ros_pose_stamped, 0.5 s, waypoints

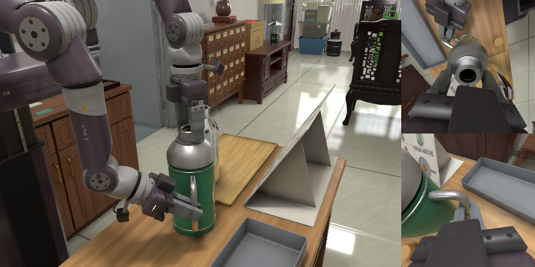R 518 39 110, 61 55 -57, 66 -75 -3, 13. L 464 122 266, 1 0 -100, -84 54 -1, 66. Base. Camera 838 -469 565, -46 79 -40, 87 49 -3
right_pose: {position: {x: 0.5181, y: 0.0388, z: 0.1102}, orientation: {x: -0.833, y: -0.306, z: -0.427, w: 0.173}}
right_gripper: {position: 0.0132}
left_pose: {position: {x: 0.4640, y: 0.1217, z: 0.2655}, orientation: {x: -0.479, y: 0.878, z: -0.003, w: 0.002}}
left_gripper: {position: 0.0663}
base: {forward: 0.0000, left: 0.0000, turn_left: 0.000}

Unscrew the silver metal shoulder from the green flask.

right_pose: {position: {x: 0.5183, y: 0.0385, z: 0.1099}, orientation: {x: -0.832, y: -0.310, z: -0.429, w: 0.165}}
right_gripper: {position: 0.0000}
left_pose: {position: {x: 0.4635, y: 0.1218, z: 0.2648}, orientation: {x: -0.479, y: 0.878, z: -0.003, w: 0.001}}
left_gripper: {position: 0.0425}
base: {forward: 0.0000, left: 0.0001, turn_left: 0.001}
